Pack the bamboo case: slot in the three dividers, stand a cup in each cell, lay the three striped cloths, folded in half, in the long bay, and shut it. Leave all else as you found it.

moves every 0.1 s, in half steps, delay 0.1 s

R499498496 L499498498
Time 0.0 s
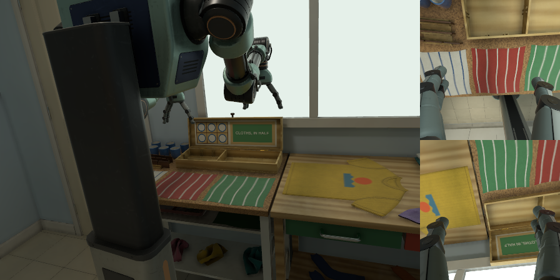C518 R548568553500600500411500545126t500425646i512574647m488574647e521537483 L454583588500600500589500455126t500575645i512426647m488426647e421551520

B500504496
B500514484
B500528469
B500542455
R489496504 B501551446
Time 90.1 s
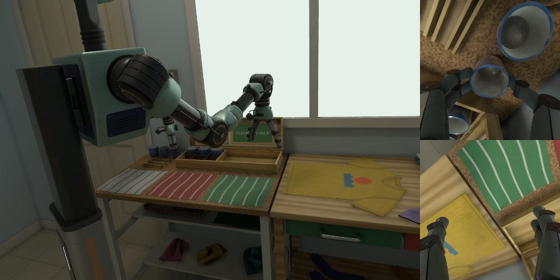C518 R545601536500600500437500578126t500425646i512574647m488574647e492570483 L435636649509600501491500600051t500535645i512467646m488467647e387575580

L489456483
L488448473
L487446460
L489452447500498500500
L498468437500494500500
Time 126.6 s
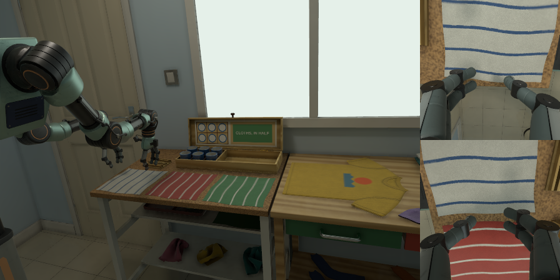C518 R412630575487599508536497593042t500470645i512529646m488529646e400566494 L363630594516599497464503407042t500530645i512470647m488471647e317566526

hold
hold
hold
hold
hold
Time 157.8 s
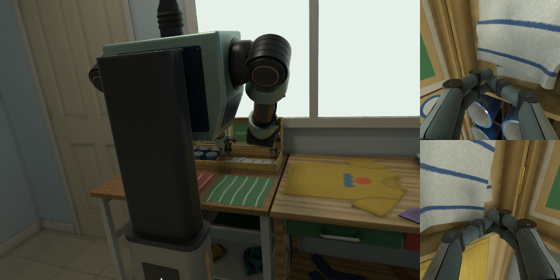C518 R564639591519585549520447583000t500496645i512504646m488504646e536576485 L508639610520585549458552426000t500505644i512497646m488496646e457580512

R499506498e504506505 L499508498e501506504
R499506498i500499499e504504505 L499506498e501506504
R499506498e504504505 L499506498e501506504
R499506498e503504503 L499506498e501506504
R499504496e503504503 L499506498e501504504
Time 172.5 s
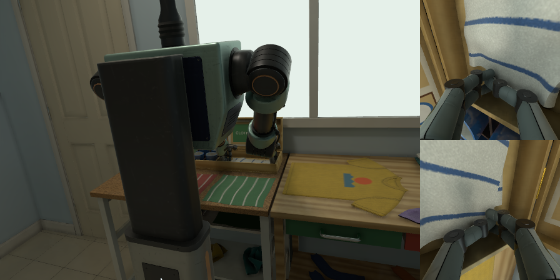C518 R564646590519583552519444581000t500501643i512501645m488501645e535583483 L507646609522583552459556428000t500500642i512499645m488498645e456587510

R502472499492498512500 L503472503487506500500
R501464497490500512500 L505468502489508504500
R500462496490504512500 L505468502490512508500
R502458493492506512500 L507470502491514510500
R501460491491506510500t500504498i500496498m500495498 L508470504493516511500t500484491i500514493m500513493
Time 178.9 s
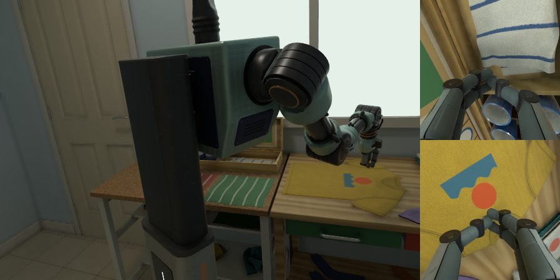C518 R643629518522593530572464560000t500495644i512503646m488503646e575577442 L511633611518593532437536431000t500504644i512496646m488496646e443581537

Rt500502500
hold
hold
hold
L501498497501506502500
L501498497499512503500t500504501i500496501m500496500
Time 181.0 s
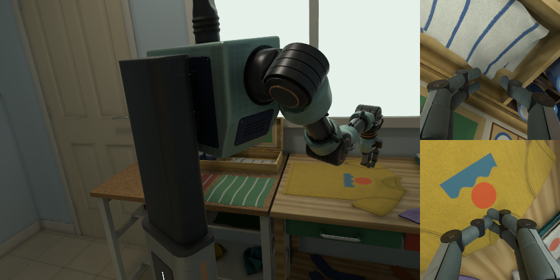C518 R643629518522593530571463560000t500496644i512504646m488504646e574577442 L517634612511599508401512495028t500523645i512478647m488478646e463579543

L508500497497530510500
L506498500496528508500
L508498497495528508500
L506498498497528510500
L506498500496526508500
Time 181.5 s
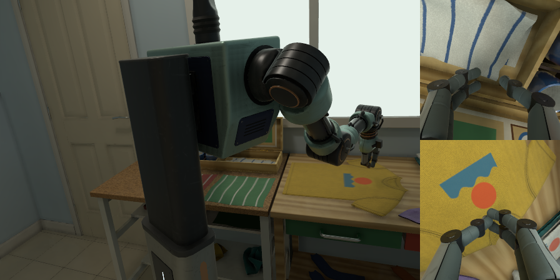C518 R643629518522593530571463560000t500496644i512504646m488504646e574577442 L519635612504600502403504523028t500523645i512478647m488478646e472577545

L506498498498520505500
L503498497500512504500
L501498497499506503500
hold
hold
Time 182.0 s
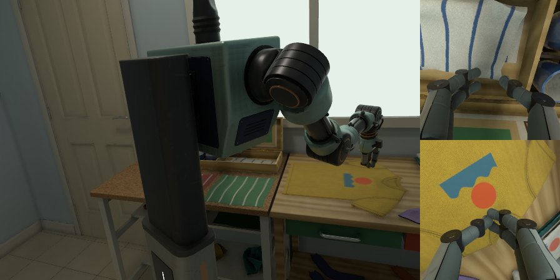C518 R643629518522593530571463560000t500496644i512504646m488504646e574577442 L520635612500600499407500536028t500523645i512478647m488478646e475576545

hold
hold
hold
L500496496
hold
L499496496
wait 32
L503504497t500499501i500501500m500501501
L506510498499500503500t500498500i500503499m500502500
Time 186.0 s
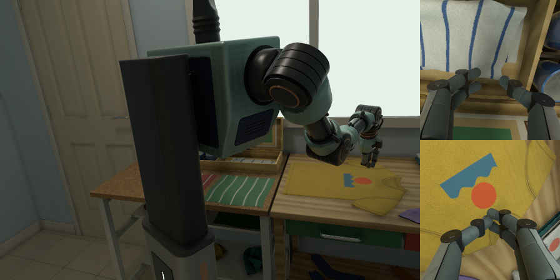C518 R643629518522593530571464560000t500496644i512504646m488504646e574577442 L520635612500600499407500536028t500523645i512478647m488478646e476576545

L509516501i500501500m500501500
L509522501498500501500t500499500i500501500
L504524500498500501500
L502524499
L501518497
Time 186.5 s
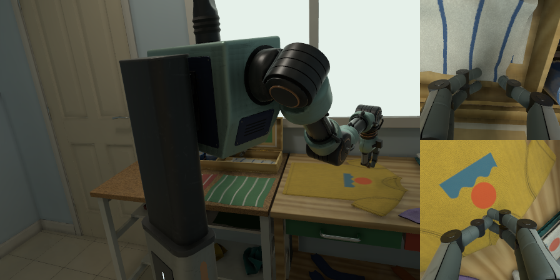C518 R643629518522593530571464560000t500496644i512504646m488504646e574577442 L522642613499600497407500536025t500522645i512480647m488479646e481573546

L499514496
L499506496
hold
hold
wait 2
L499500496
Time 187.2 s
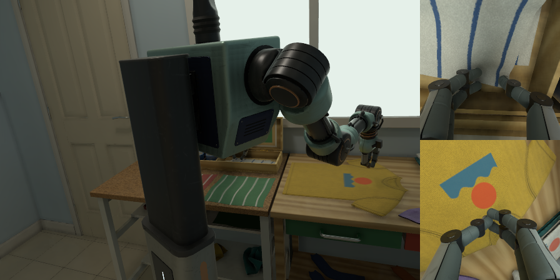C518 R643629518522593530571464560000t500496644i512504646m488504646e574577442 L522645613499600498407500536025t500522645i512480647m488479646e482573546

L499502496
L501502497
L501502497
L499504496
L499504496
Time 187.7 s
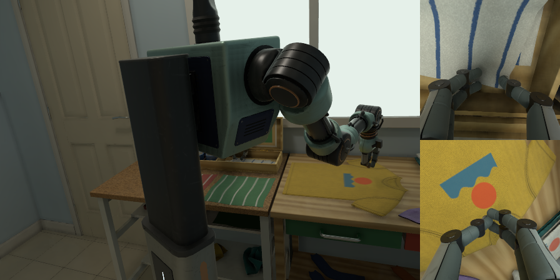C518 R643629518522593530571463560000t500496644i512504646m488504646e574577442 L522645613499600498407500536025t500522645i512480646m488480646e483573546

Li500499500
hold
L499506496
hold
L499504496m500499501
Li500499501
hold
hold
hold
Lm500499501
hold
hold
Li500498501
hold
Lm500498501
hold
hold
hold
hold
hold
Li500497501
hold
Lm500497501
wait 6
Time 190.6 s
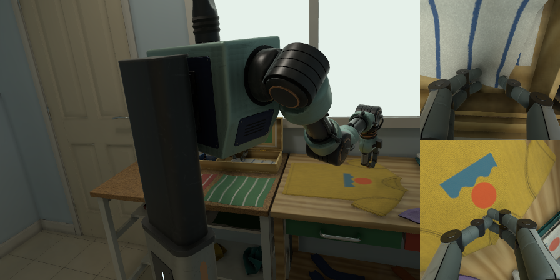C518 R643629518522593530571463560000t500496644i512504646m488504646e574577442 L522645613499600498407500536026t500522646i512479646m488479647e483573546

hold
Lt500501500
hold
Li500497501m500497501
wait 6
Lt500500501
Li500496501
hold
Lm500497501
Lm500497501
Lt500501500
Li500498501
hold
hold
hold
hold
Lt500501500
hold
hold
Li500498500
hold
Lm500498501
hold
Li500499501
Lt500497500i500502501m500502501
Lt500495500i500504500m500505500
Li500505500
Lt500495500i500505500m500506500
Lt500495500i500505500m500505500
Lt500495500i500505500m500505500
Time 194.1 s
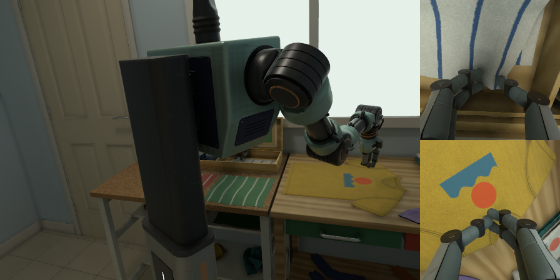C518 R643629518522593530572463560000t500496644i512504646m488504646e574577442 L522645613499600498407500536015t500516645i512484647m488485647e483573546

Lt500495500i500505500m500505500
Lt500495500i500505500m500505500
Lt500495500i500505500m500505500
Lt500496500i500505500m500505500
Lt500496500i500505500m500505500
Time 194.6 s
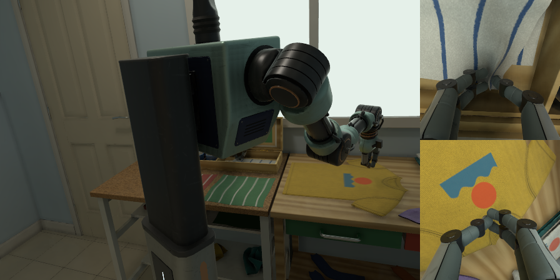C518 R643629518522593530572463560000t500496644i512504646m488504646e574577442 L522645613499600498407500536002t500509645i512490646m488491646e483573546

Rt500502499 Lt500496500i500505500m500505500
Lt500495500i500505500m500505500
Lt500500499i500505500m500505500
Rt500502500 Lt500500499i500506499m500504499
Lt500496499i500503499m500503499
L497504497t500492498i500504498m500504498
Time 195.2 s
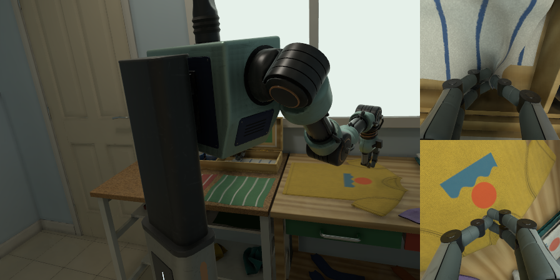C518 R643629518522593530572463560000t500496644i512504646m488504646e574577442 L522645613499600498407500536000t500509646i512495647m488495647e483573546

Ri500498499 Lt500489496i500506497m500506497
Rt500501499m500499499
Lt500490496
L498504494
Rt500502500i500497499m500497499
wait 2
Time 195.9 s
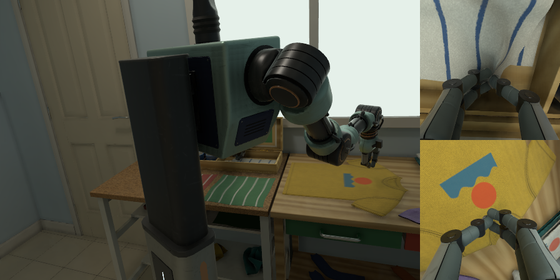C518 R643629518522593530571463560000t500496645i512504647m488505647e574577442 L522645613499600498407500536000t500507646i512494647m488495647e483573546

Rt500501499i500498499m500498499
Rt500501500
Rm500499499
Rt500501500m500498499
hold
Rm500498499
hold
hold
hold
hold
L498506494
hold
L498504494
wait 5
L499506496
hold
L498504494
hold
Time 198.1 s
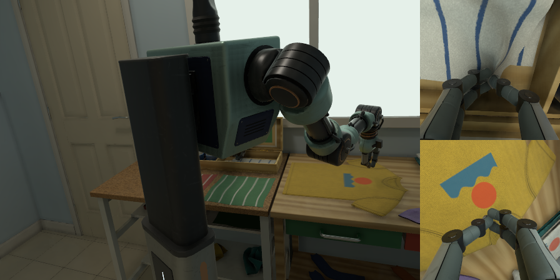C518 R643629518522593530571463560000t500496645i512504647m488505647e574577442 L522645613499600498407500536000t500507646i512494647m488495647e483573546

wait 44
Rt500502499
Rt500502499
Rt500502500
hold
hold
Rt500501500m500498500
Ri500498500m500499500
Rt500500499
Rt500499500i500498499
Ri500498499
Rt500501500m500498499 Lt500487494i500510496m500510496
L498500494t500479489i500516492m500516492
L498496494t500474484i500520489m500520489
L498488494
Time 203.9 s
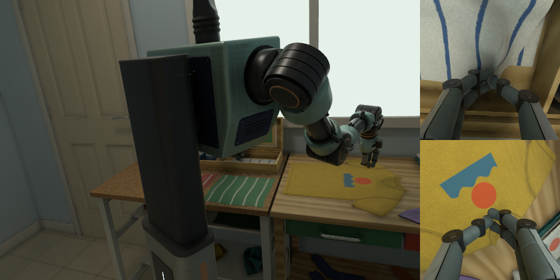C518 R643629518522593530571464560000t500496645i512505647m488505647e574577442 L522645613499600498407500536000t500506646i512495647m488496647e482573546

L498482494
L495478493
L493478492
L491478493
L490480491498500501500
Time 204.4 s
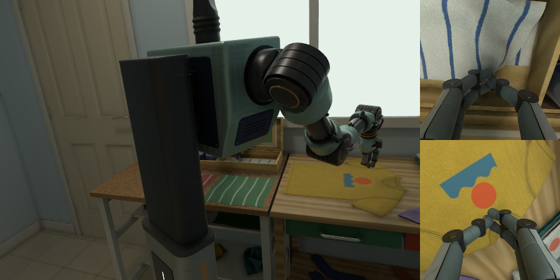C518 R643629518522593530571463560000t500496645i512505647m488505647e574577442 L521641612499600498407500536000t500505645i512495647m488497646e479575545

L492480490
L493480492
L491480493
L491482493
L495486493
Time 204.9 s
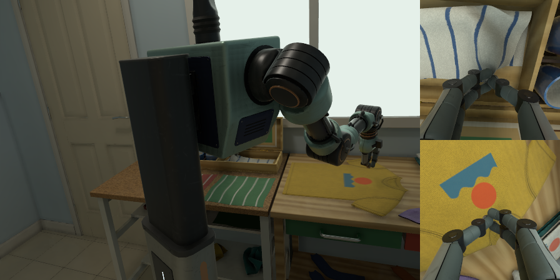C518 R643629518522593530571464560000t500496645i512505647m488505647e574577442 L519636610499600497407500536000t500505645i512495647m488496646e475576545

L498490494
hold
hold
L499498496
hold
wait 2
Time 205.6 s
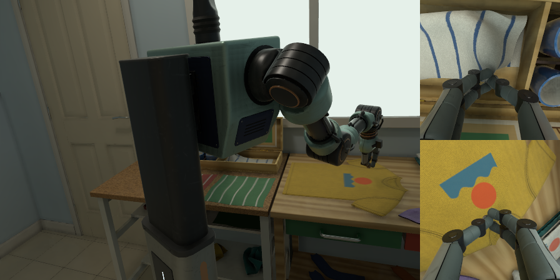C518 R643629518522593530571464560000t500496645i512505647m488505647e574577442 L518635610499600497407500536000t500505645i512495647m488496646e474576545

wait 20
L496498495
L493500492
L491502488502500499500
L489502487
L486504484
L487506483
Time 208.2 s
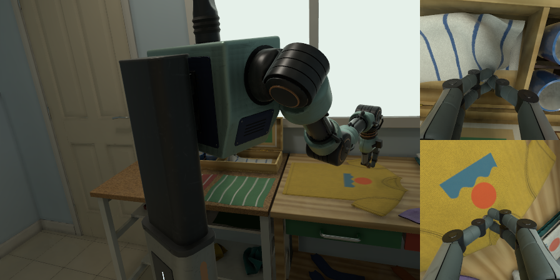C518 R643629518522593530571464560000t500496645i512505647m488505647e574577442 L516636608499600498407500536000t500505645i512495647m488497646e470579543

L489510487
L492512490
L492514490
L494516489
L495514491
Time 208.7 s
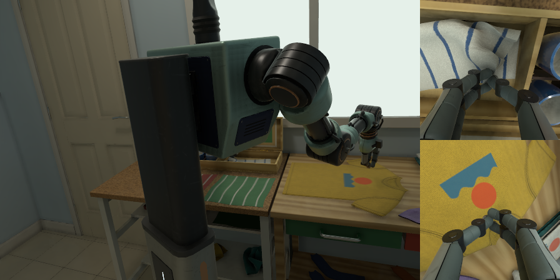C518 R643629518522593530571464560000t500496645i512505647m488505647e574577442 L514640605499600498407500536000t500505645i512495647m488497646e467580542

L495514493
L495510493
L498506494
L499502496
hold
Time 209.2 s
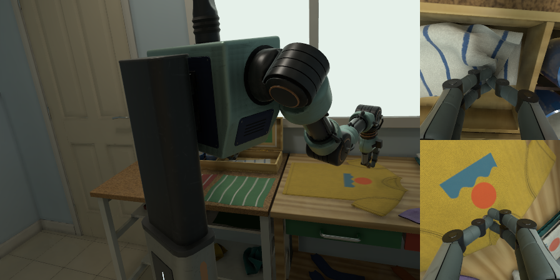C518 R643629518522593530571464560000t500496645i512505647m488505647e574577442 L513644604499600497407500536000t500505645i512495647m488497646e467581541

hold
hold
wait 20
L499504496
L499510496
L499508496
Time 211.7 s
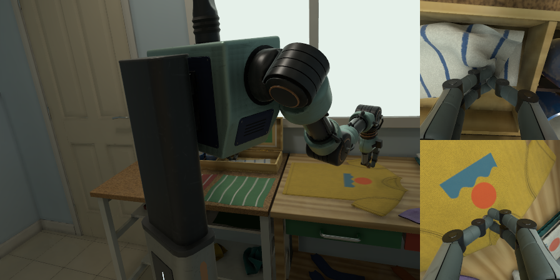C518 R643629518522593530571464560000t500496645i512505647m488505647e574577442 L513645604499600498407500536000t500505645i512495647m488497646e467582540

L499504496
hold
L499502496
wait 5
L501502497
L502502499
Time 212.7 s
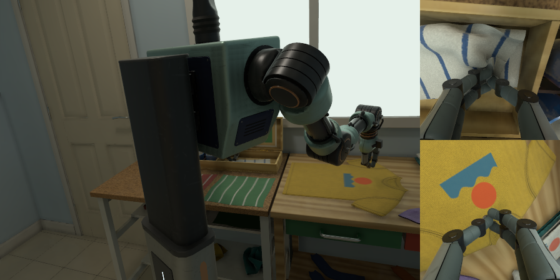C518 R643629518522593530571463560000t500496645i512505647m488505647e574577442 L513645604499600498407500536000t500505645i512495647m488497646e467581540

L503502503
L504502505
L507502506
L507502506
L507502508
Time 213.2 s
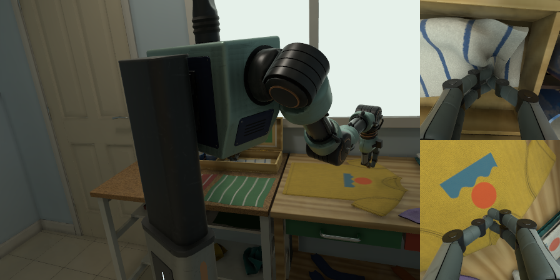C518 R643629518522593530571463560000t500496645i512505647m488505647e574577442 L514645606499600498407500536000t500505645i512495647m488497646e470580542

L507502508
L507502508
L507502508
L507502508
L507502508
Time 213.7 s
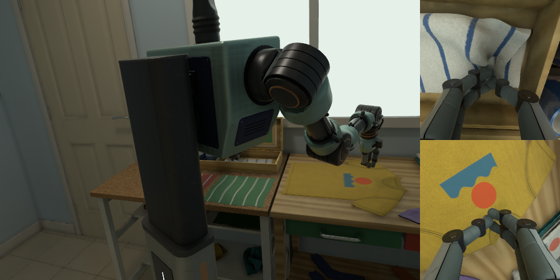C518 R643629518522593530571463560000t500496645i512505647m488505647e574577442 L516645609499600498407500536000t500505645i512495647m488497646e474578543

L507502508
L507502506
L505502507
L504502505
L503502503
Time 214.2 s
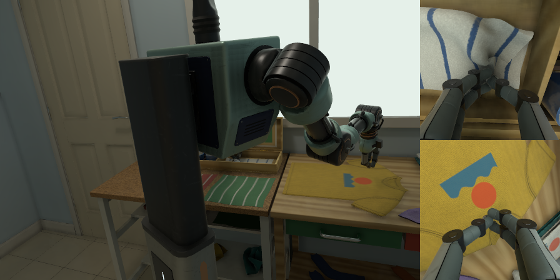C518 R643629518522593530571463560000t500496645i512505647m488505647e574577442 L518645611499600498407500536000t500505645i512495647m488497646e478576545

L503502501
hold
hold
hold
L499502498
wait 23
L499496498t500478486i500518490m500517491
L499490498t500490493i500507495m500506496
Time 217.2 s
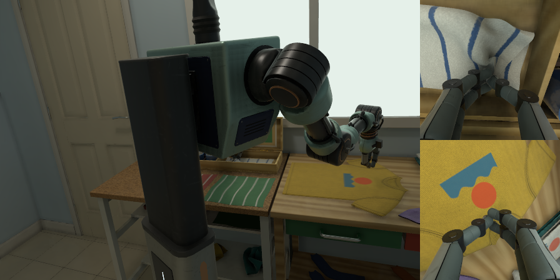C518 R643629518522593530571463560000t500496645i512505647m488505647e574577442 L518645612499600498407500536000t500505645i512495647m488497646e478575545

L497490499t500507499i500493499m500491500
L496490500t500516500i500485500m500484500
L495492498t500518501i500484501m500482501
L495492498t500513501
L493494498t500505501i500495501m500495501
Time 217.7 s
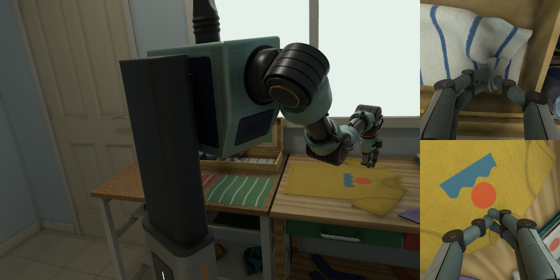C518 R643629518522593530571463560000t500496645i512505647m488505647e574577442 L518644612499600498407500536020t500520645i512482646m488482646e477575546

L494494500i500499500
L496496500t500499500i500501500
L495494498t500499500
hold
L497494497
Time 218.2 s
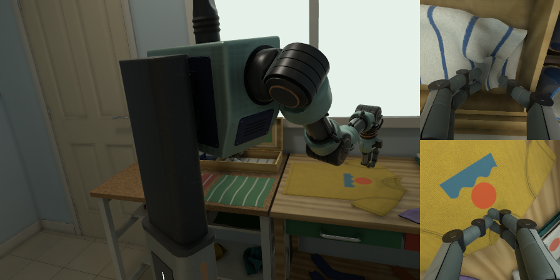C518 R643629518522593530571464560000t500496645i512505647m488505647e574577442 L516643613499600498407500536025t500522645i512480647m488480647e476575546

hold
hold
hold
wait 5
L500490496
L500484496
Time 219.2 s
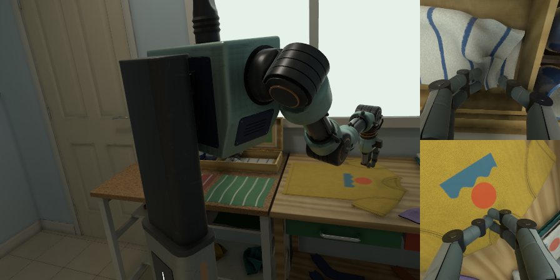C518 R643629518522593530571464560000t500496645i512505647m488505647e574577442 L516642613499600498407500536025t500521645i512480647m488480647e476575546

L500480496
L500476496
L502470493
L503468490
L505470490
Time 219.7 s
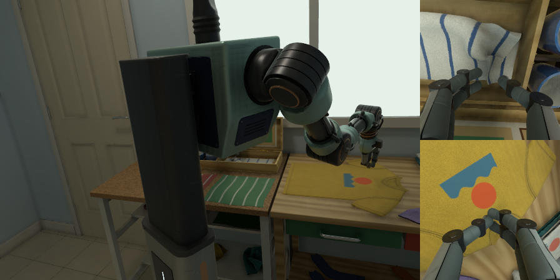C518 R643629518522593530571464560000t500496645i512505647m488505647e574577442 L517636612499600498407500536025t500521645i512480647m488480647e474575546

L506472487
L508472486
L508472486
L507474485
L507476485
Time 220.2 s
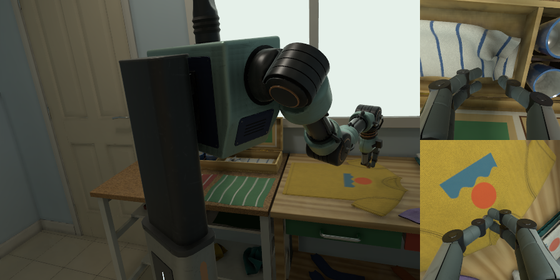C518 R643629518522593530572464560000t500496645i512505647m488505647e574577442 L519629609499600498407500536025t500521645i512480647m488480647e473576545

L505480490
L504486492
L502490495
hold
hold
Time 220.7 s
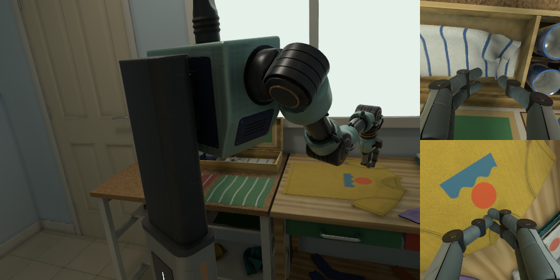C518 R643629518522593530571464560000t500496645i512505647m488505647e574577442 L520626608499600498407500536025t500521645i512480647m488480647e473576545

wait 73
L501502497t500495500i500505500m500506500
L504506499501500502500
L506512498501500504500t500495500i500505500
L508516499501500504500t500495500i500505500m500506500
L508522499501500504500t500495500i500505500m500506500
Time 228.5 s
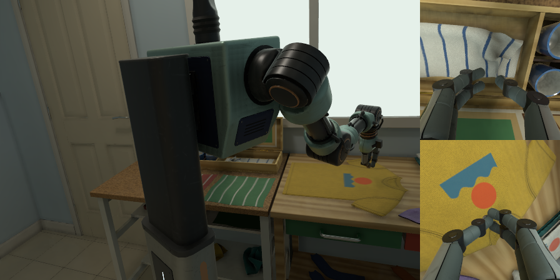C518 R643629518522593530571464560000t500496645i512505647m488505647e574577442 L521630608497600498407498536013t500516645i512485647m488486647e476576545

L509522501504500505500t500495500i500505500m500506500
L511522500504500505500t500495500i500505500m500506500
L509522501502500506500t500495500i500505500m500506500
L507522502502500506500t500495500i500505500m500505500
L504522500505500507500t500499500i500501500m500502500
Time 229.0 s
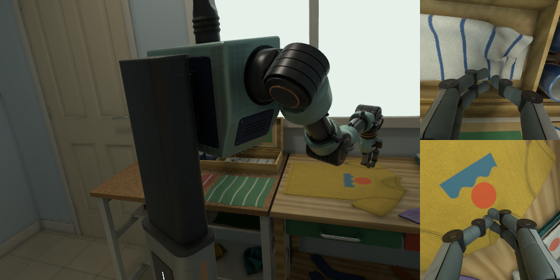C518 R643629518522593530571463560000t500496645i512505647m488505647e574577442 L524637609492600500407493536000t500508645i512492647m488494647e483575544

L502524499505500507500t500493497i500506497m500506497
L500522500502500506500t500485492i500512494m500512494
L494518500502502506500t500478487i500518491m500518490
L490514502t500481489i500515493m500516492
L489510500501500502500t500489494i500509496m500511495
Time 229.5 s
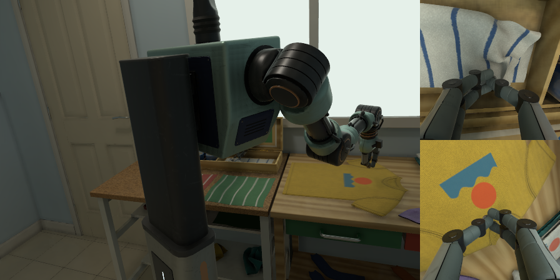C518 R643629518522593530571464560000t500496645i512505647m488505647e574577442 L523643610487599502408487536000t500502643i512498644m488499645e486575543

L490504502t500496498i500503499m500504498
L490500502t500502501i500498501m500499500
L487496500t500503501i500498501
L484496502t500498499i500501500m500503499
L484496502t500488493i500509495m500511495
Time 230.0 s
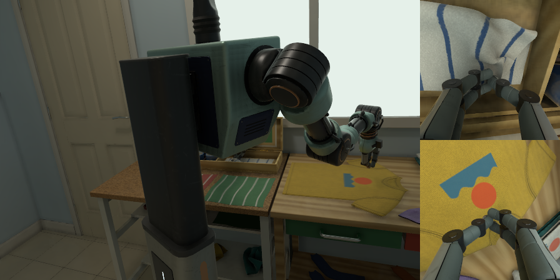C518 R643629518522593530572464560000t500496645i512505647m488505647e574577442 L520644612486599502408486536000t500505644i512496646m488497646e484575544

L484498502t500479487i500516491m500517491
L484498502i500516492m500517491
L485496501
L485496501t500483489
L485496501
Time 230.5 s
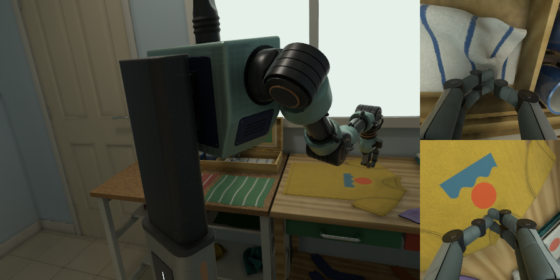C518 R643629518522593530571464560000t500496645i512505647m488505647e574577442 L516644613486599502408486536000t500501642i512499645m488500645e482575544

L485496501i500514492
L487498500
L491498499
hold
hold
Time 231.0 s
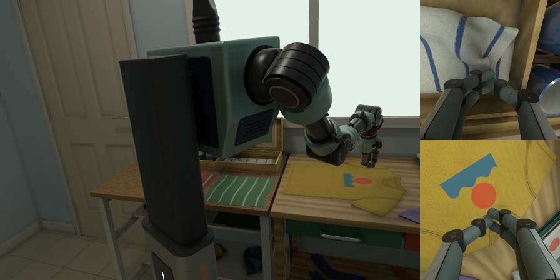C518 R643629518522593530571464560000t500496645i512505647m488505647e574577442 L513644614486599502408486536000t500501642i512499644m488500645e480575545

L499496498
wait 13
L500490496
L500484496
L500476494
L504470492501500497500
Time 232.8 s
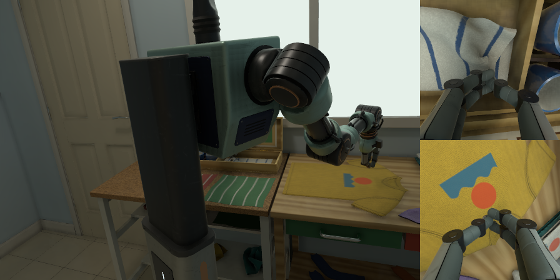C518 R643629518522593530571464560000t500496645i512505647m488505647e574577442 L513641613486599502408486536000t500501642i512499644m488500645e479576545

L507466491498500494500
L507468489498500494500
L504480492499500496500
Lt500485491i500512494m500513493
L499496498t500491495i500507497m500508496
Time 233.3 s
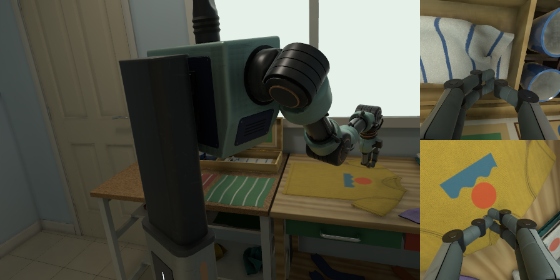C518 R643629518522593530571464560000t500496645i512505647m488505647e574577442 L515636612490599501407490536000t500501642i512499644m488500645e476576545

Lt500497498i500502499m500503498
Lt500503501i500497501m500498501
Lt500503501i500496501m500498501
hold
L500496496t500502500m500499500
L504484492499500496500t500507501i500494501m500494501
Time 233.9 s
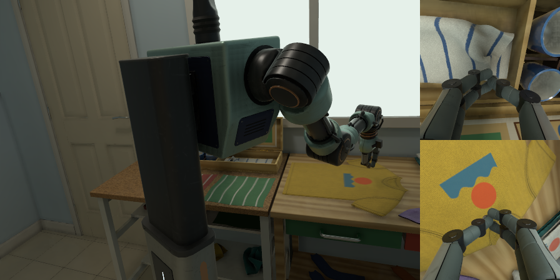C518 R643629518522593530571463560000t500496645i512505647m488505647e574577442 L515636612490599501407490536000t500505643i512495646m488497646e476576545

L508472486497500492500t500518502i500484502m500483502
L510468486497500492500t500524502i500478501m500475501
L511470483497500492500t500521501i500480500m500479500
L511470483498500494500t500512500m500485499
L509472484498500494500
